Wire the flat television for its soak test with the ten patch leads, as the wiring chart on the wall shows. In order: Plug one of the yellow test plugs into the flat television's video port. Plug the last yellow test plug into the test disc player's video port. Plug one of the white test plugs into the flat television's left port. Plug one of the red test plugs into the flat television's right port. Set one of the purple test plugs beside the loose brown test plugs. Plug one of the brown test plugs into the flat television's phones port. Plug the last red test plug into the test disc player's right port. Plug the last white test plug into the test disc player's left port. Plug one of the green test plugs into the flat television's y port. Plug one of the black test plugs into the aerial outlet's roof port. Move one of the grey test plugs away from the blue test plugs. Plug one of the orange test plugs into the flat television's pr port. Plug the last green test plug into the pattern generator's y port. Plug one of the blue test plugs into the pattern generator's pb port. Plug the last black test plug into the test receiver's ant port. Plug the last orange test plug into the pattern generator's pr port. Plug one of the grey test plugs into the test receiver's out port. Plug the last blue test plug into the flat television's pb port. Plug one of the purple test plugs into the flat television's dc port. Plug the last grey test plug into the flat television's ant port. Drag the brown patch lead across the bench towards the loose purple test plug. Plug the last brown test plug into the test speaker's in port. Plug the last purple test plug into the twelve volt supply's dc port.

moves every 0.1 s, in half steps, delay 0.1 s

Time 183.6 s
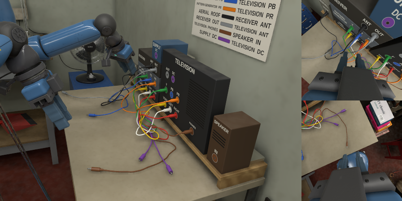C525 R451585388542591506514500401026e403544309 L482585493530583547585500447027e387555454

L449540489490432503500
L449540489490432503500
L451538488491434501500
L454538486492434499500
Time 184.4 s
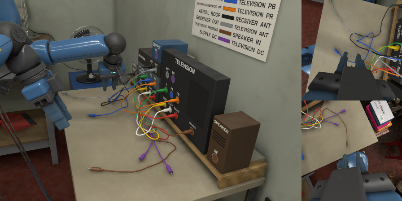C525 R451585388542591506514500401026e403544309 L460603488479590539589500546027e393554454

L457540483494432493500
L457540483494432493500
L457538483496434494500
L463534484496442494500
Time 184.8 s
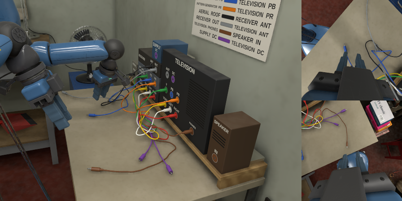C525 R451585388542591506514500401026e403544309 L450611484468592521554500584027e391555455

L473526487498454493500
L483516494500472496500
hold
L500500500500498500500
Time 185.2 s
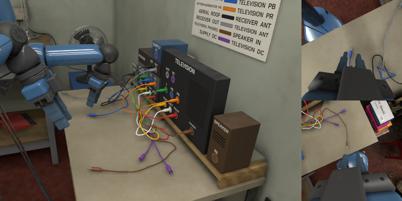C525 R451585388542591506514500401026e403544309 L444617481467594508523500597027e387555455

hold
hold
hold
L500514500501500509500
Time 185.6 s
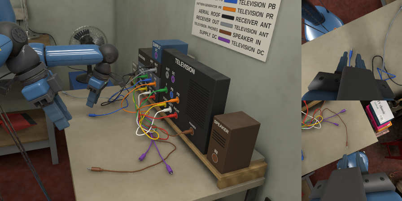C525 R451585388542591506514500401026e403544309 L444618481466594507522500598027e387555455

L500530500504502519500
L503542499506504524500
L503548499507502526500
L501540498505502519500
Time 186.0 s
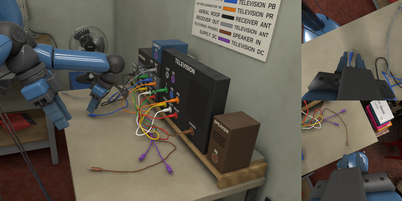C525 R451585388542591506514500401026e403544309 L444625481453588511523500597027e394554457

L501528498503502510500
L500514500501500503500
L498504499500500500473
L498500499
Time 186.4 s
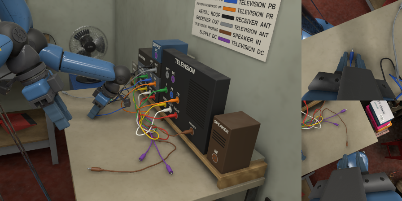C525 R451585388542591506514500401026e403544309 L444630481447584513523500597027e403551458

hold
hold
hold
hold
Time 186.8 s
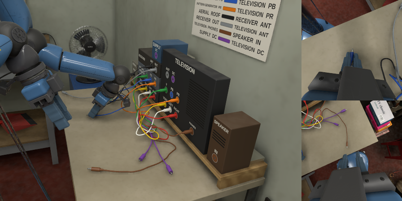C525 R451585388542591506514500401026e403544309 L444630481447584513524500597011e403551458

L500496500499500497500
L500476500498500489500
L503454499495506479500
L514440497493524480500
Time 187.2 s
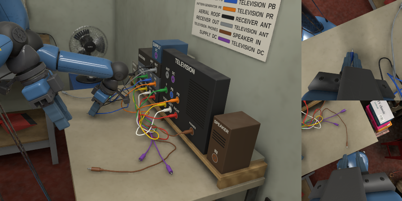C525 R451585388542591506514500401026e403544309 L445627481453587512524500597011e399552457

L526438493494544487500
L538448489500556496500
L546462488503564503500
L550468487504568506500
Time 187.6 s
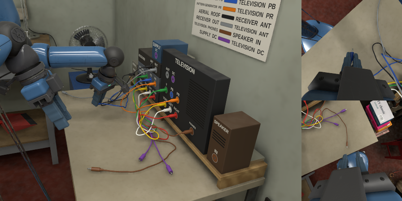C525 R451585388542591506514500401026e403544309 L451615479466591523556500583011e392554454

L550470487506566507500
L550470487507566505500
L553468486507566503500
L551468485507566503500
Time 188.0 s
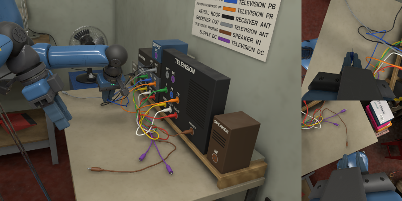C525 R451585388542591506514500401026e403544309 L462608476479588542590500544011e394554452

L551470483507566503500
L553470484508566501500
L554468482509566499500
L555468480508568497500
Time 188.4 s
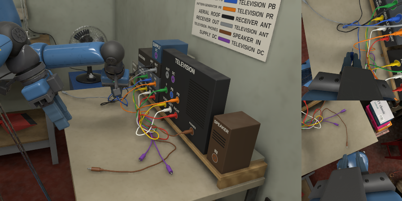C525 R451585388542591506514500401026e403544309 L474601473502585553600500495011e393554450

L555470480508568497500
L553470480508566497500
L554468478506566496500
L554468476507566494500
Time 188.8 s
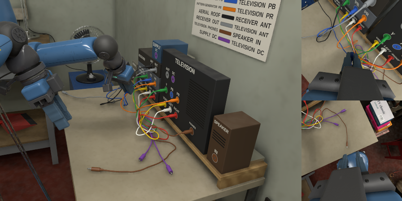C525 R451585388542591506514500401026e403544309 L486594468531581549585500447011e390555450

L554470476507566494500
L562474479505564493500
L569480488503556493500
L562492500502536494500
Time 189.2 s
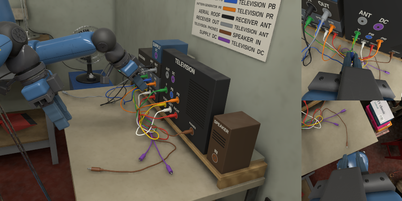C525 R451585388542591506514500401026e403544309 L499588463555578531549500413011e388555450

L550504511501516498500
L529506509
hold
hold
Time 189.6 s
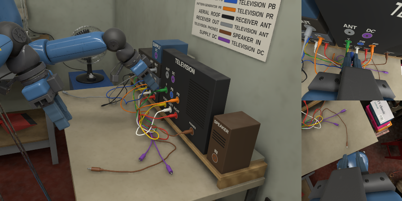C525 R451585388542591506514500401026e403544309 L508589465559577525539500408011e394554451

hold
hold
hold
hold
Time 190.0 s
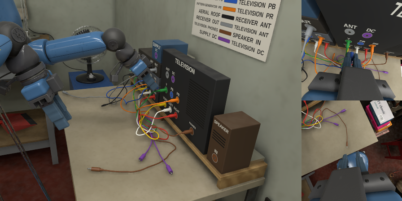C525 R451585388542591506514500401026e403544309 L508588465559577525539500408011e394554451

hold
hold
hold
hold
hold
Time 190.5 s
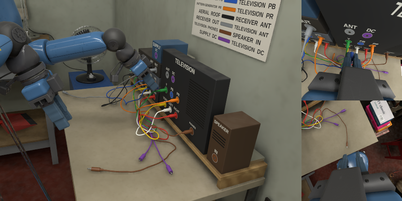C525 R451585388542591506514500401026e403544309 L508588465559577525539500408011e394554451

hold
hold
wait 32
L513510490
L524520481501502498500
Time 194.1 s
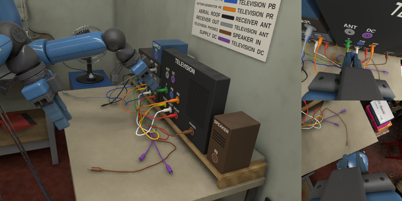C525 R451585388542591506514500401026e403544309 L508588465559577525539500408011e394554451

L532524478501502496500
L531522480501502496500
L528514489
L523506500501500498500
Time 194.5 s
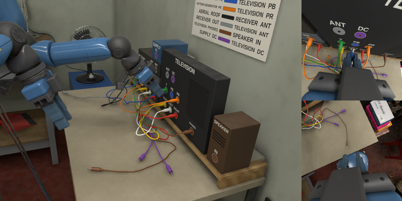C525 R451585388542591506514500401026e403544309 L514593460561575525538500407011e399553450

L521500506
L519498507
L519498507
L522498509
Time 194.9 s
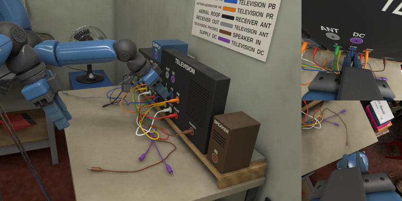C525 R451585388542591506514500401026e403544309 L519594461561575525538500408011e403551450

L526498510501500498500
L530496512
L526496510
L521496508
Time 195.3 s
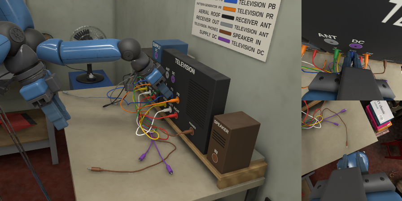C525 R450585387542590506514500401026e403544309 L521594462560576525538501408011e407550450

L513498505
L504498501
hold
L504498501
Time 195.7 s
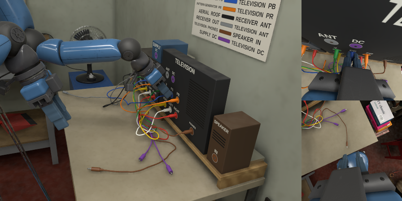C525 R451585388542591506514500401026e403544309 L521594462561575525538500408011e406551450

hold
hold
hold
hold
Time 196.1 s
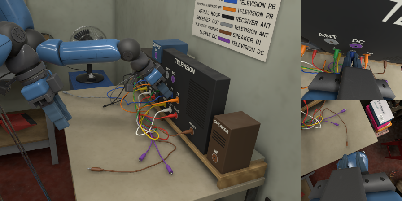C525 R451585388542591506514500401026e403544309 L521594462561575525538500407011e406551450

L504498501500500500511
hold
hold
hold
hold
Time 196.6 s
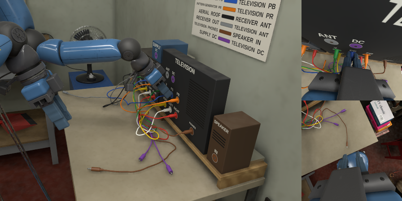C525 R451585388542591506514500401026e403544309 L521594462560576525538500408011e406550450

hold
hold
hold
hold
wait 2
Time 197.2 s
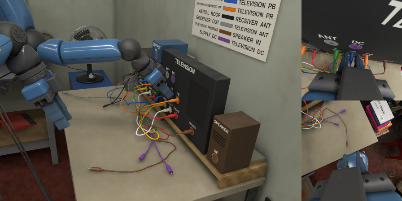C525 R451585388542591506514500401026e403544309 L522594462561575525538500407022e406550450

hold
L493490497
L478474490
R507506503500508500500 L454464486500498500505
R524516511499524504500 L430462488500492500500
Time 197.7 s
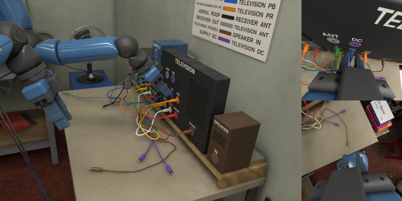C525 R451586388542591506513500401026e403544309 L518590461561575525538500408022e404551450

R541526520500542506500 L414480507497480501500
R554534527502556507500 L412504539496464505500
R562538533501562509500 L414522563495452507500
R566540534503564510500 L415528570495448507500
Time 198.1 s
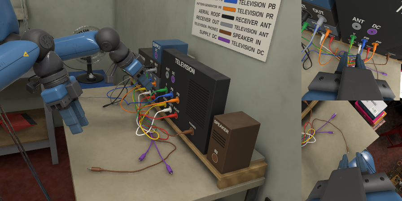C525 R461592392537593492478501402026e403551324 L500588465553577535555499417027e391555450

R566542534503564508500 L413528569495448509500
R562540533503564508500 L411526564495448509500
R560538534506564507500 L409524564493448506500
R561540536509564505500 L409524564494448504500
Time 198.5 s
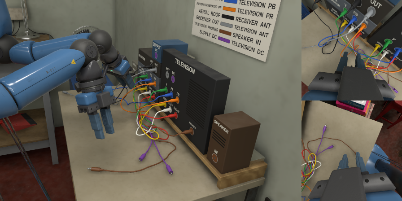C525 R476601400523595479434500425026e412556347 L480594480533581548583500444027e383556451

R563540537509564505500 L411524564494448504500
R563540537509564504500 L411526564492448503500
R562540539509564504500 L412526562492448503500
R562538539510564502500 L412524561493450502500
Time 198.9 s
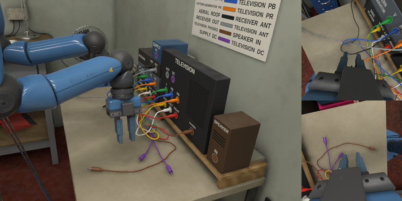C525 R489611408508597478406500465026e426555363 L461599494511585552598499480027e376556452

R557534535509556499500 L410524560493450502500
R542526525507542498500 L411524558493448502500
R526514516506526500500 L412524556492448499500
R510504508504510500500 L412524556492450499500
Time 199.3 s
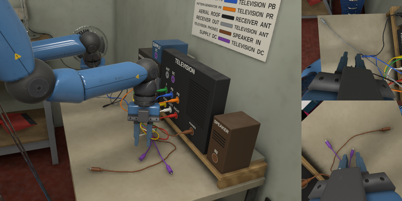C525 R501618415499598481400500503026e440551373 L441605507491588547598500519027e372556451

R499500502501502498500 L412524556493450497500
R498500499 L414524557494448498500
L416524558494448498500
L418524558493450495500
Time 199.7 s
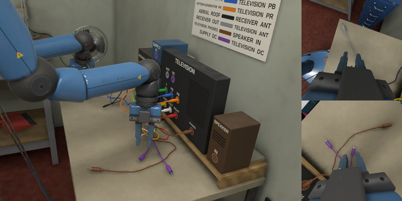C525 R501618415499598482400500506026e441550374 L422610519477591535584500555027e372556450

L418524558496450494500
L418524556496450494500
L427520549495456496500
L444516539497466497500
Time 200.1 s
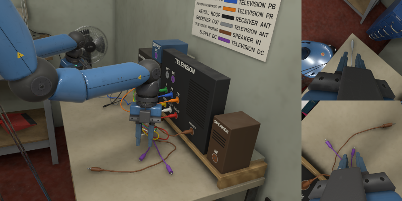C525 R501618415499598482400500506026e441550374 L404616532471593520557500582027e375556453

L465508525501480498500
L486502509
L499500502500498500500
hold
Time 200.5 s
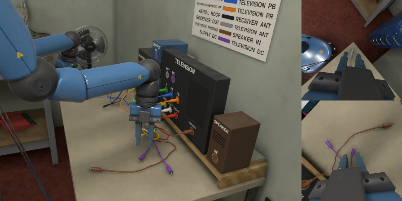C525 R501618415499598482400500506026e441550374 L397617536470594516547500589027e377556456

hold
hold
R500514500491502501500
R500530500480504501500
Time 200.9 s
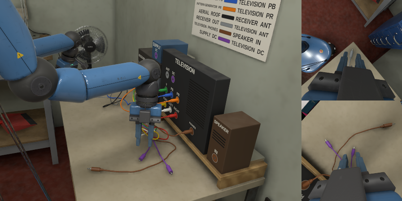C525 R501619415499598481400500506026e441550374 L398617536470594515546500589027e377556457

R499538502473504503500
R501542503471504502500
R499538502476502501500
R498530499485500501500
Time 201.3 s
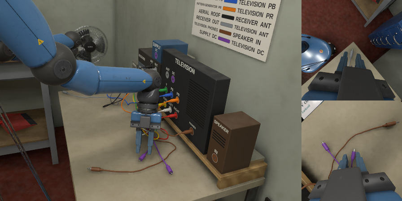C525 R501627416497593462400500509026e449544384 L398617536470594516546500589027e377556457

R498520499
R499508497498500499473
hold
hold
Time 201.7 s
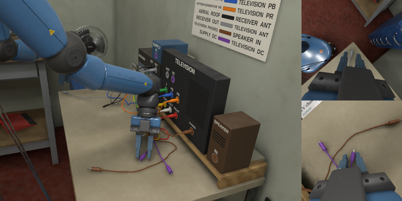C525 R501631416497591458400501508026e454539390 L398617536470594516546500589027e377556457

hold
hold
hold
hold
R502490501506500500500
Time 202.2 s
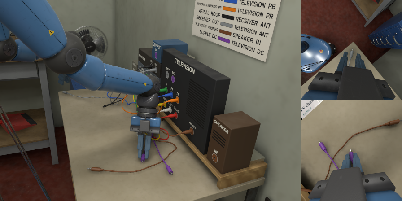C525 R501631415497591458400501508011e453540390 L398617536470594515546500589027e377556457

R502472501515500501500
R500460500520496499500
R500442506520480499500 L498498499
R502426516515462499500
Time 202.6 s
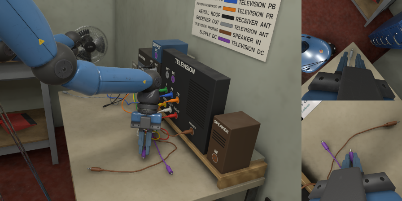C525 R501626416498594467400500507011e448545383 L398618536470594515546500589027e377556457

R504428527506446500500
R507438533497436501500
R508442535494432500500
R507442537494432498500
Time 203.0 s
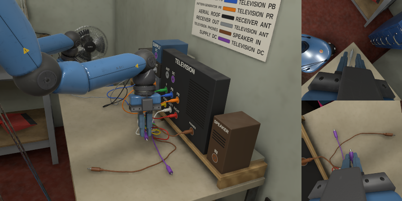C525 R502611421509596474405500469011e442549379 L397617536470594516546500589027e377556457

R506444534495432496500
R506444534495432496500
R507442537497432497500
R508442540497432497500
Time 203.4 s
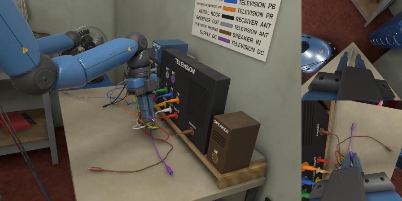C525 R504598429524595479433500426011e439549380 L398617536470594515546500589027e377556457

R506444539498432495500
R506444541498432493500
R504444540498432493500
R505442538498432495500
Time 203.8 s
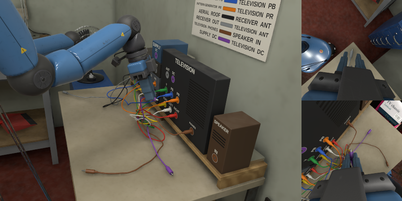C525 R505585438535593493479500402011e437549380 L398617536470594515546500589027e377556457

R512446541500432496500
R523452545502436494500
R534472541501456496500
R542494531501480498500
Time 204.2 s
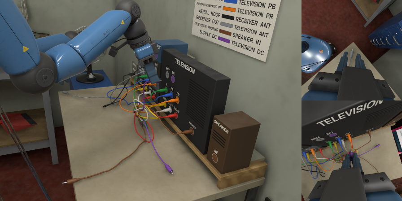C525 R508574447538592512530500405011e439548381 L398617536470594516546500589027e377556457

R532504517
R511502504500498500500
hold
hold
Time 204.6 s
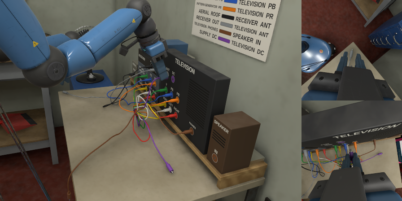C525 R515574451538591515539500408011e444546384 L398617536470594515546500589027e377556457

hold
hold
hold
hold
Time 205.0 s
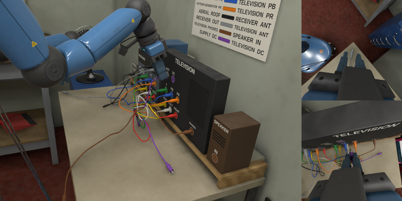C525 R514573451538591516539500408011e443546384 L398617536470594516546500589027e377556457

hold
hold
hold
hold
